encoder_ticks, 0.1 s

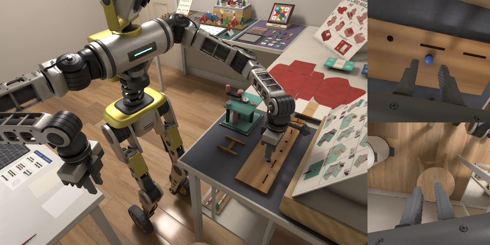R joints 70 92 -69 130 -89 90 8, 301 -358 194, 0 0 -100, -50 87 0, 20. L joints 64 24 -67 65 -116 90 -137, 547 169 64, 0 0 -100, 12 -99 0, 32. Torso joints 444. Base. Camera 763 -420 715, -57 50 -65, 71 70 -8
2846,3092,1261,3524,1037,3075,2142,20,2776,2320,1286,2789,727,3073,492,32,444,0,0,2048

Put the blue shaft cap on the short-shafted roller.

2846,3091,1261,3523,1037,3075,2142,20,2768,2317,1282,2780,723,3059,488,32,444,0,0,2048
